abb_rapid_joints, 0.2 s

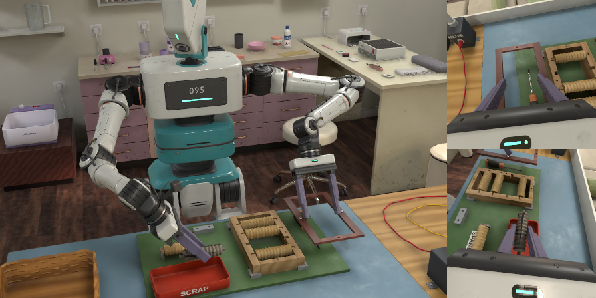R joints 65 19 -47 52 -94 86 -70, 606 -76 97, -2 62 -78, 100 3 0, 31. L joints 76 71 -89 125 48 -66 -115, 501 300 99, 57 1 -82, 2 -100 0, 87. Torso joints 373. Base. Camera 1748 -248 927, -89 18 -42, 21 98 -3
T_ROB_R: MoveAbsJ [64.9,18.6,-46.6,51.9,-94.3,86.1,-69.5], vmax, fine, tool0;
T_ROB_R: g_MoveTo 31.0;
T_ROB_L: MoveAbsJ [76.3,71.2,-88.5,125.5,48.2,-65.6,-115.2], vmax, fine, tool0;
T_ROB_L: g_MoveTo 86.7;
Set_torso [372.8];
Set_base [0.0,0.0,0.0];

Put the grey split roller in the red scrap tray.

T_ROB_R: MoveAbsJ [65.4,18.8,-46.7,46.1,-94.0,86.1,-75.2], vmax, fine, tool0;
T_ROB_R: g_MoveTo 27.6;
T_ROB_L: g_MoveTo 90.5;
